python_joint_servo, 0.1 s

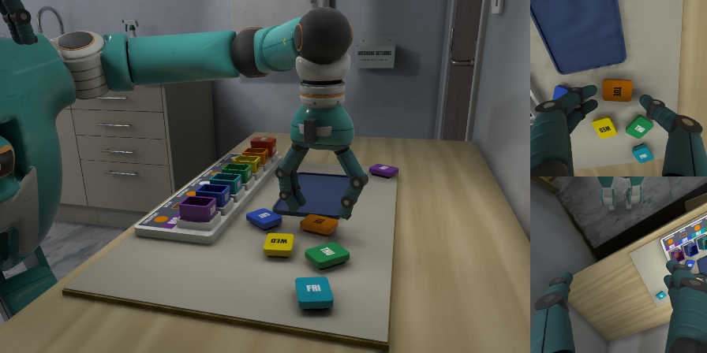R joints 153 54 -77 99 131 -101 -6, 371 -36 307, 0 0 -100, 0 100 0, 126, tips 0 -75 146, 12 74 147, -12 74 147. L joints 95 74 -56 86 -89 97 46, 568 330 54, 0 0 -100, 98 20 0, 59, tips 0 39 145, 12 -38 147, -12 -38 147. Torso joints 384. Base. Camera 923 -162 310, -65 69 -33, 73 68 -3
right.servo_j([2.671, 0.941, -1.348, 1.728, 2.292, -1.766, -0.108])
right.gripper.move(0.126)
right.move_thumb(0.000, -0.075, 0.146)
right.move_index(0.012, 0.074, 0.147)
right.move_middle(-0.012, 0.074, 0.147)
left.servo_j([1.662, 1.299, -0.986, 1.504, -1.553, 1.690, 0.796])
left.gripper.move(0.059)
left.move_thumb(0.000, 0.039, 0.145)
left.move_index(0.012, -0.038, 0.147)
left.move_middle(-0.012, -0.038, 0.147)
torso.move(0.384)
base.move(0.000, 0.000, 0.000)

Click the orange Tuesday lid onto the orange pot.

left.servo_j([1.649, 1.296, -0.988, 1.506, -1.559, 1.676, 0.796])
left.move_thumb(0.000, 0.038, 0.145)
